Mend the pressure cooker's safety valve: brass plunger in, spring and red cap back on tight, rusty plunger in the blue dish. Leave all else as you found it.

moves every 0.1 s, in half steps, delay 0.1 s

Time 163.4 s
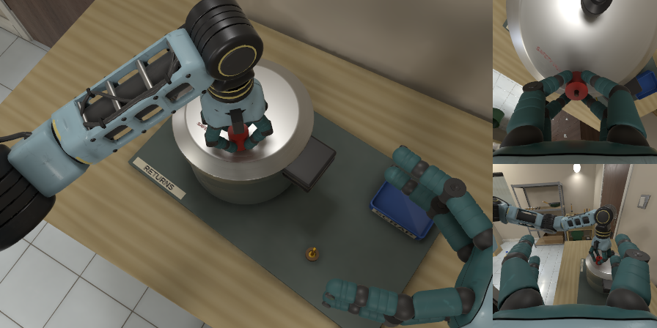C566 R522593277414507551551504586112t519434631i519566631m481566631r481434631e542637196 L489650329500600500598500519008t519514630i519490631m481490631r481513630e424612291

Lt500493498i500512495m500510495r500487495
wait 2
Li500512495m500509496r500488495
hold
Lt500498499i500507497m500505498r500492497
Lt500502500i500498499m500497500r500500499
Lt500505501i500491500m500491501r500506500
Lt499505501i500491500m500491501r500507500
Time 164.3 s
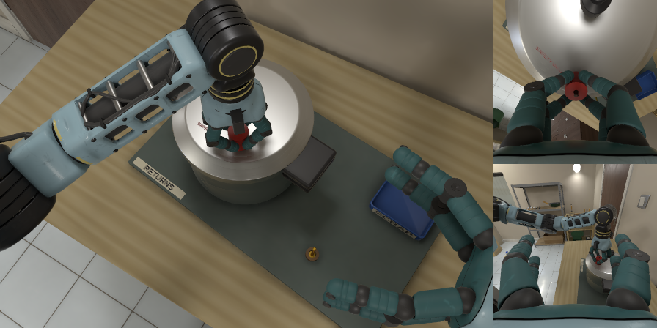C566 R522593277414507551551504586112t519434631i519566631m481566631r481434631e542637196 L489650329500600500598500519007t519513630i519490630m481490630r481512630e424612291

Lt499505501i500491501m500491501r500506501
Li500496501m500496501
Lt500501500m500499500r500501500
Li500501500
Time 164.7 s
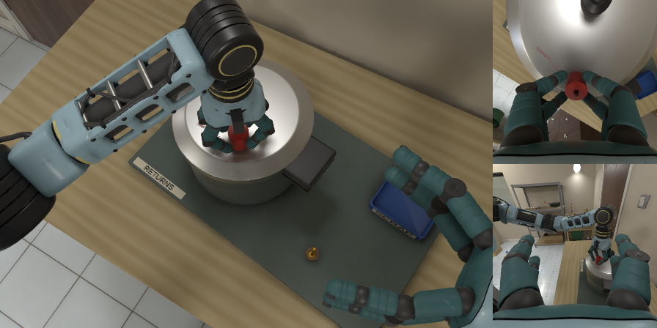C566 R522593277414507551551504586112t519434631i519566631m481566631r481434631e542637196 L489650330500600500598500519021t518518631i519482631m481481631r481518631e424612291

Lt500499500i500501500m500501500
Lt500496500i500505500m500505500r500496500
Lt500496500i500505500
Lt500496500i500505500m500505500
Lt500495500i500505500m500505500r500496500
Lt500495500i500505500m500505500r500496500
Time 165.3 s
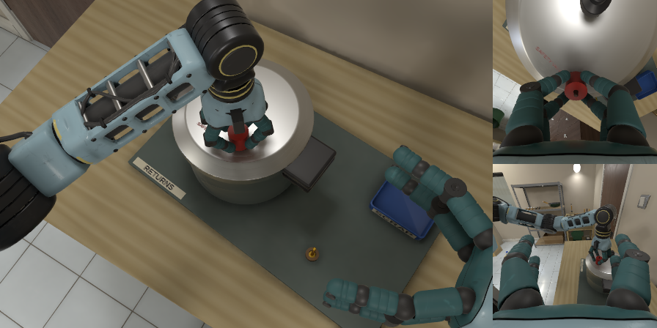C566 R522593277414507551551504586112t519434631i519566631m481566631r481434631e542637196 L489650330500600500598500519011t518514631i519487631m481487631r481515631e424612291

Lt500495500i500505500m500505500r500498500
Lt500494500i500501500m500505500r500501500
Lt500493500m500506500
Lt500492499i500500499m500507499
Lt500495497i500506497m500506497r500495498
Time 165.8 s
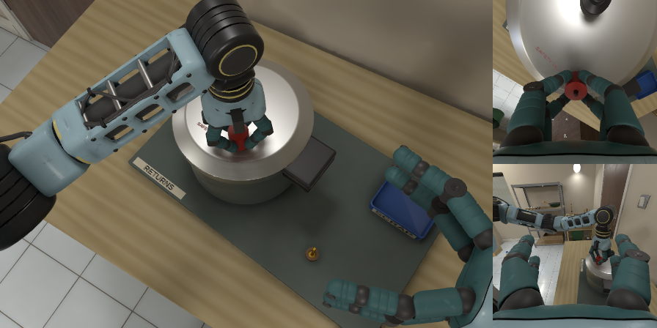C566 R522593277414507551551504586112t519434631i519566631m481566631r481434631e542637196 L489650330500600500598500519007t519511633i519488632m481490632r481515631e424612291

Lt499491495i500513495m500512494r500488496
Lt499487493i500519491m500518490r500482492
Lt499488495i500516493m500516492r500485494
Lt499491496i500513495m500512494r500489496
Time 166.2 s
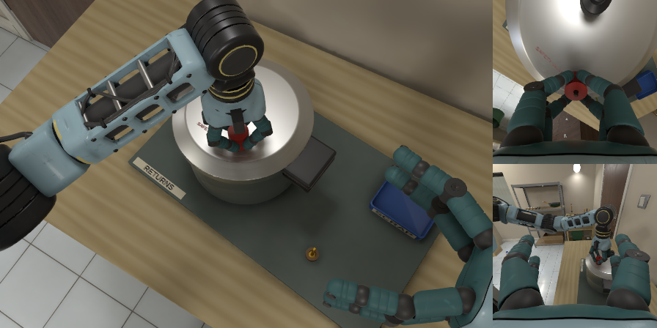C566 R522593277414507551551504586112t519434631i519566631m481566631r481434631e542637196 L489650330500600500598500519002t519509631i519491631m481492631r481512630e424612291

Li500512495
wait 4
Lt499495497i500507496m500507496r500493497
Lt499503499i500498499m500497499r500500499
Lt499508500i500492500m500491500r500505500
Lt499508500i500491501m500491500r500506501
Lt499507500i500491501m500491500r500506501
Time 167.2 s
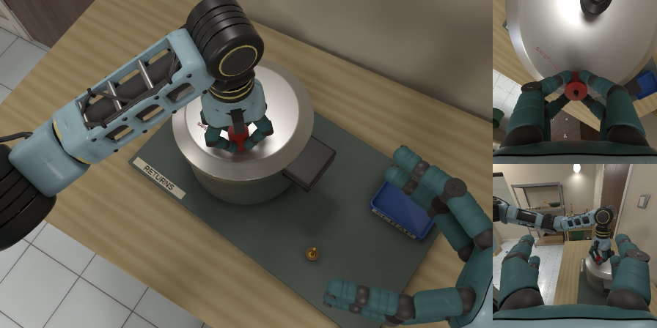C566 R522593277414507551551504586112t519434631i519566631m481566631r481434631e542637196 L489650330500600500598500519015t519516631i519485631m481485631r481515630e424612291

Li500496500m500496500
Lt500501500i500499500r500501500
Lt500499500m500501500
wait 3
Lt500496500i500505500m500504500r500495500
hold
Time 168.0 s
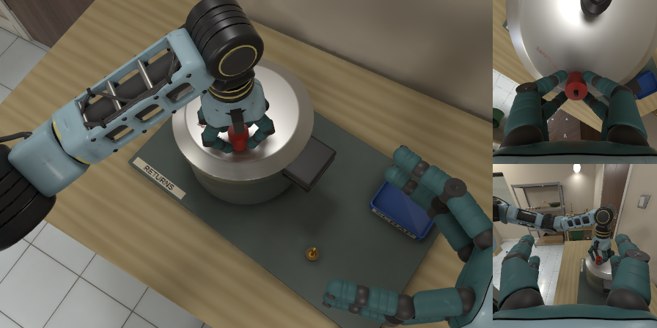C566 R522593277414507551551504586112t519434631i519566631m481566631r481434631e542637196 L489650330500600500598500519019t518517631i519482631m481483631r481518631e424612291

Lt500496500i500505500m500504500r500495500
Lt500501500i500505500m500504500r500495500
Li500505500m500504500r500499500
Li500505500m500504500
Li500500499m500502500r500501500
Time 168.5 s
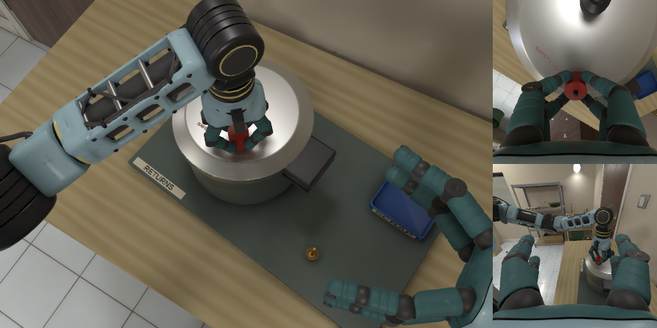C566 R522593277414507551551504586112t519434631i519566631m481566631r481434631e542637196 L489650329500600500598500519012t518517631i519488631m481488631r481514632e424612291

Lt500495499i500506497m500505498r500492497
Lt500491497i500512494m500511495r500484494
Lt500488495i500517492m500516492r500480491
hold
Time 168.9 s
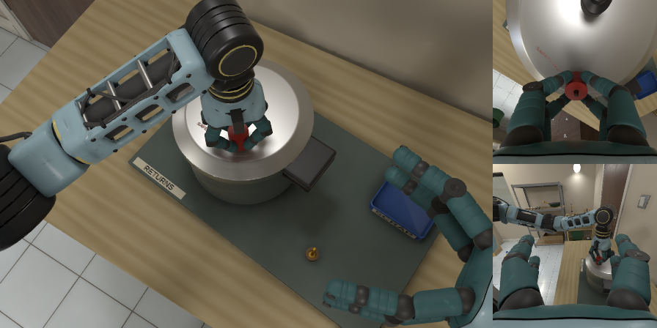C566 R522594277414507551551504586112t519434631i519566631m481566631r481434631e542637196 L489650330500600500598500519006t518513630i519491630m481491630r481511631e424612291

Lt500492497
Lt500495498i500512494m500510495r500486494
Lt500497499i500510496m500508497r500489496
hold
Lr500489495
Lm500508496
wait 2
Li500508496m500506497r500490496
Lt499500500i500501498m500500499r500497498
Lt500504501i500493500m500493501r500504500
Lt500505501i500491501m500491501r500506500
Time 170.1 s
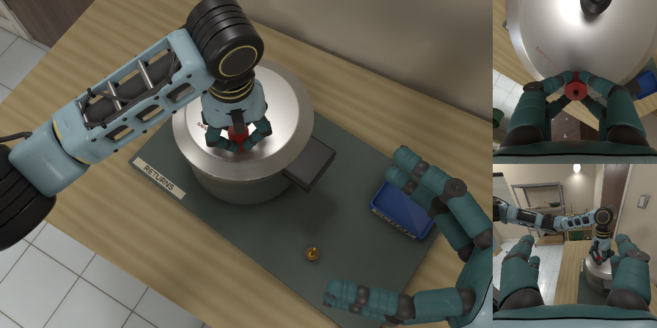C566 R522593277414507551551504586112t519434631i519566631m481566631r481434631e542637196 L489650330500600500598500519008t519513630i519489630m481490630r481512631e424612291

Lt500505502i500491502m500491502r500507501
Lt499504501i500494501
Lt500502500i500498500m500498500
Lt499500500r500501500
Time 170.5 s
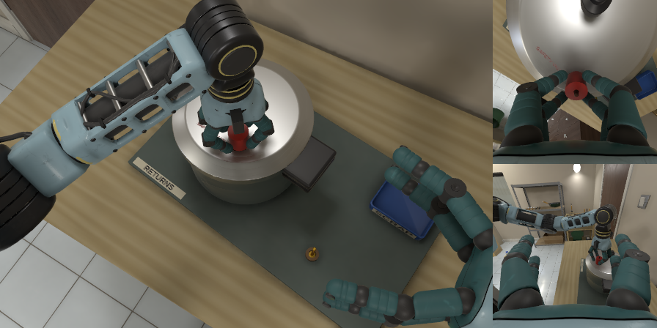C566 R522593277414507551551504586112t519434631i519566631m481566631r481434631e542637196 L489650330500600500598500519020t518518631i519482631m481482631r481519631e424612291

Lt500499500r500499500
hold
Lt500495500i500504500m500504500r500494500
hold
Lt500495500i500504500m500504500r500494500
Lt500495500i500504500m500504500r500499500
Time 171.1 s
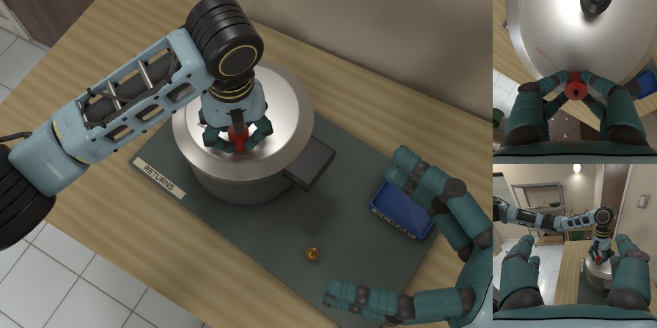C566 R522593277414507551551504586112t519434631i519566631m481566631r481434631e542637196 L489650330500600500598500519013t518514631i519485631m481485631r481514632e425612291

Lt500494499i500504500m500504500
Lt500494499i500504500m500504500
Lt500494499i500505500m500505500
Lt500494499i500499500m500505500
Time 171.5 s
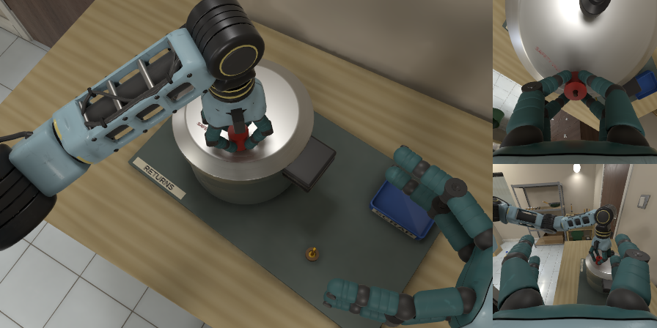C566 R522593277414507551551504586112t519434631i519566631m481566631r481434631e542637195 L489650330500600500598500519007t519512632i519488631m481488631r481514632e424612291

Lt500493499m500506500
Lm500506499
Lt500496498i500505499m500505498r500495498
Lt499492496i500512496m500511495r500488496
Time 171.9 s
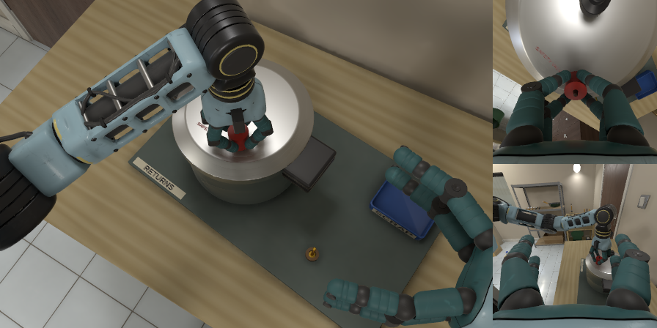C566 R522593277414507551551504586112t519434631i519566631m481566631r481434631e542637195 L489650330500600500598500519006t520510632i519487631m481490632r481514631e424612291

Lt499488493i500518492m500517491r500482492
Lt499486493i500518491m500519490r500482491
Lm500518491r500483492
Lt499492496i500511495m500512494r500489495
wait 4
Lt499496498i500506497m500507496r500493497
Lt499503499i500498499m500497499r500500499
Lt499508500i500492500m500491500r500505500
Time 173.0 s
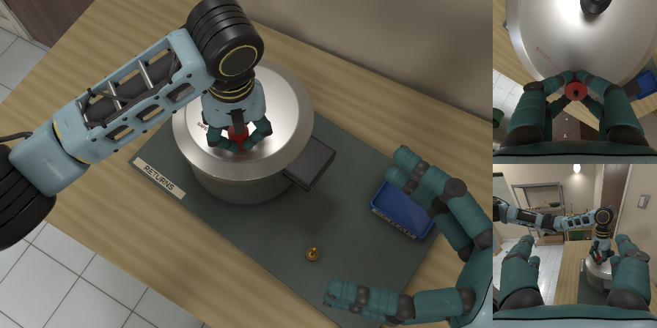C566 R522593277414507551551504586112t519434631i519566631m481566631r481434631e542637196 L489650330500600500598500519003t520509631i519490630m481491631r481512631e424612291

Lt499509501i500491501m500491501r500506501
Lt499508501i500492501m500491501r500506501
Lt499505501i500496501m500496501
Lt500501500i500499500m500499500r500501500
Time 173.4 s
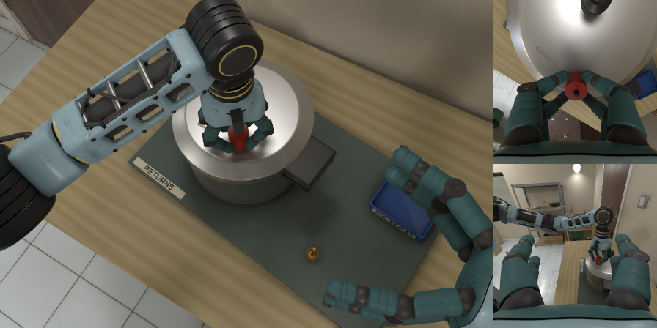C566 R522593277414507551551504586112t519434631i519566631m481566631r481434631e542637196 L489650329500600500598500519021t519519631i519482631m481482631r481518631e424612291

Lt500499500
Lt500498500
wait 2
Lt500494500i500504500m500505500r500495500
hold
Lt500494500i500504500m500505500r500495500
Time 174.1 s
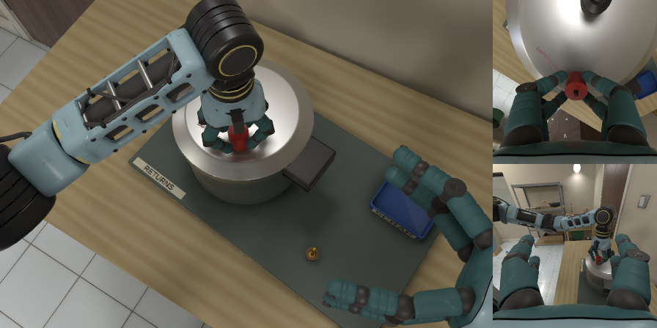C566 R522593277414507551551504586112t519434631i519566631m481566631r481434631e542637196 L489650330500600500598500519016t518516632i519483631m481484631r481516631e424612291

Lt500500499i500504500m500505500r500495500
Li500504500m500505500r500499500
Li500504501m500501500
Li500504500
Li500505500
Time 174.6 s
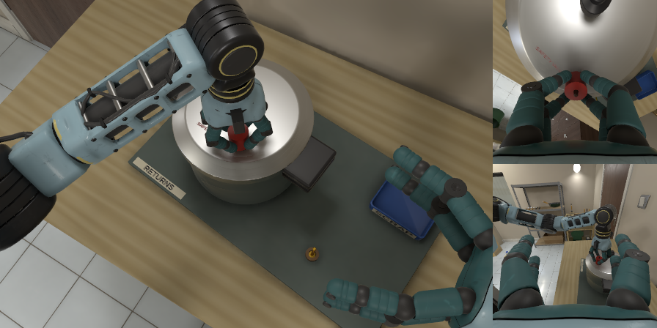C566 R522593277414507551551504586112t519434631i519566631m481566631r481434631e542637196 L489650330500600500598500519010t519515631i519489631m481488632r481515632e424612291

Lt500497499i500504498m500506498r500493498
Lt500492498i500511495m500513495r500487495
Lt500488495i500516491m500519491r500481491
Lt500491496i500514493m500515493r500484493
Lt500495498i500510495m500511495r500488495
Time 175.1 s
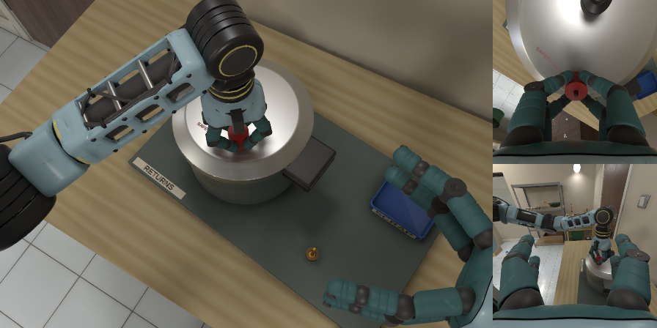C566 R522593277414507551551504586112t519434631i519566631m481566631r481434631e542637196 L489650330500600500598500519003t519511630i519492630m481492630r481511631e424612291

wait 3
Lm500510495
Lt499498499i500505497m500505497r500492497
Lt499503501i500497500m500497500r500500499
Lt499506501i500492501m500491501r500506500
Lt500506501i500491501m500491501r500506500
Lt500505501i500492501m500491501r500506501
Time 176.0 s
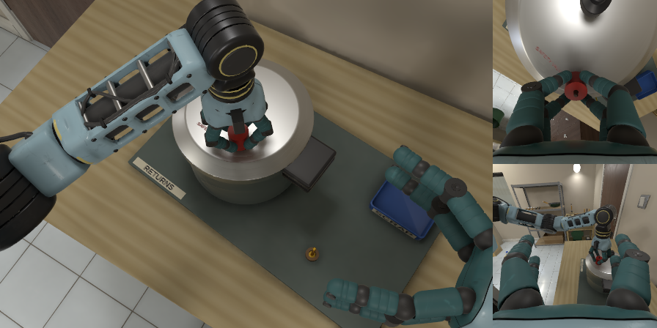C566 R522593277414507551551504586112t519434631i519566631m481566631r481434631e542637196 L489650330500600500598500519015t519516631i519485631m481485631r481516631e424612291

Li500496500m500496500r500503500
Lt500501500i500499500m500499500r500501500
hold
Lt500499500
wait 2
Lt500495500i500505500m500505500r500495500
Lt500495500
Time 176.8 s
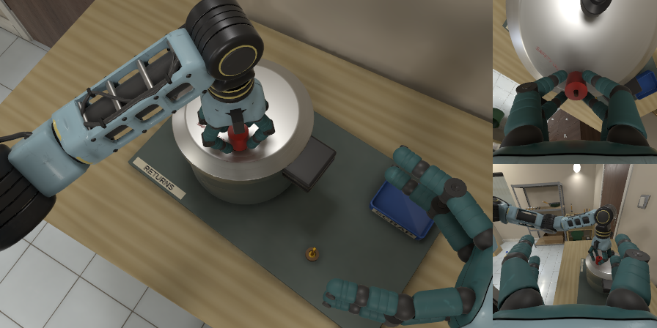C566 R522593277414507551551504586112t519434631i519566631m481566631r481434631e542637196 L489650330500600500598500519018t519517631i519482631m481483631r481518631e424612291

Lt500495500i500505500m500505500r500495500
Lt500494500i500505500m500505500r500495500
Lt500494500i500505500m500505500r500499500
Lt500493500i500505500m500501500r500501500
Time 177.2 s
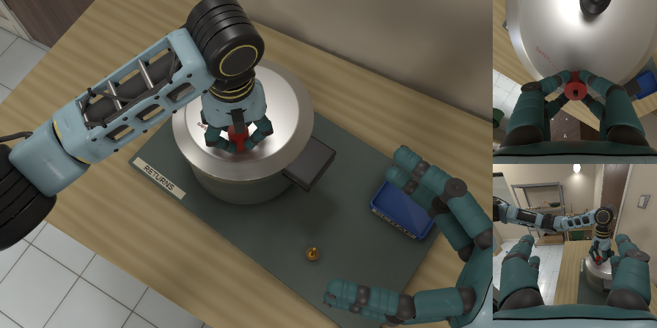C566 R522594277414507551551504586112t519434631i519566631m481566631r481434631e542637196 L489650330500600500598500519008t519512632i519488631m481488632r481514631e425612291

Lt500492499i500500499
Lt500495497i500505498m500506498r500494498
Lt499491495i500512495m500513495r500486495
Lt499488493i500518492m500519491r500481492
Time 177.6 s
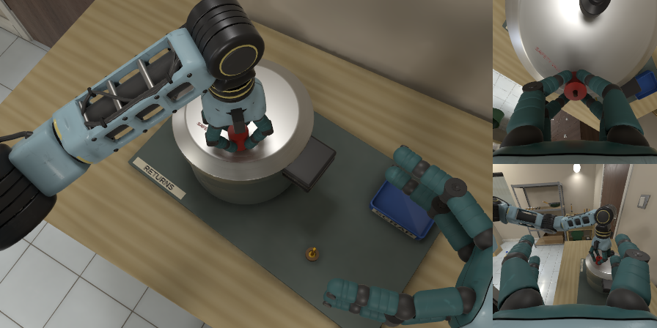C566 R522594277414507551551504586112t519434631i519566631m481566631r481434631e542637195 L489650330500600500598500519003t519509631i519490631m481489631r481512631e424612291

Lt499489495i500515493m500516493r500485493
Li500516492m500516492r500484492
Lt499489495m500516492r500483492
hold
Lt499490496i500513494m500514494r500486494
Lt499489495i500515493m500515493r500484493
Li500516492m500516492r500483492
hold
Lt499490496i500513494m500514494r500486494
Lt499492496i500511494m500512494r500488494
Lt499499498i500503497m500504497r500495497
Lt499507500i500494500m500494500r500503500
Lt499509501i500491501m500491501r500506501
Lt499508501i500491502m500491501r500506501
